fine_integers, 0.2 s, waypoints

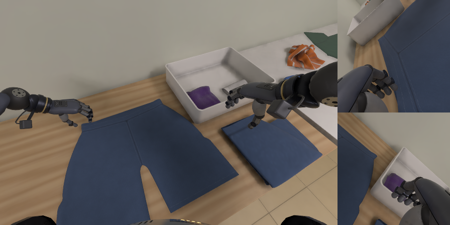R 392 -215 1033, 0 0 -100, 88 48 0, 72, tips 15 3 124, 21 90 126, 4 90 125, -12 91 122, -27 91 109. L 485 376 852, 3 -7 -100, -42 91 -7, 45, tips 15 -17 124, 21 -77 125, 4 -77 125, -13 -78 122, -28 -79 109. Base. Head 0 53. Camera 125 0 1392, 61 0 -80, 0 -100 0
39195,-21535,103266,16041,26986,-35,7183,1503,344,12441,2100,9040,12577,404,9015,12523,-1247,9117,12166,-2734,9073,10866,48491,37560,85217,-6706,30531,-1102,4532,1516,-1672,12440,2107,-7697,12499,406,-7711,12495,-1252,-7760,12169,-2757,-7924,10935,0,0,0,-11,9200

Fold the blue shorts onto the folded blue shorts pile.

39192,-21530,103270,16040,26986,-36,7188,1513,288,12439,2104,9022,12578,402,8984,12521,-1251,9099,12166,-2776,9282,10852,48501,37617,84701,-6712,30527,-1097,4556,1529,-1622,12440,2108,-7690,12502,403,-7617,12427,-1256,-7770,12165,-2755,-7919,10938,-21,0,1,-11,9221
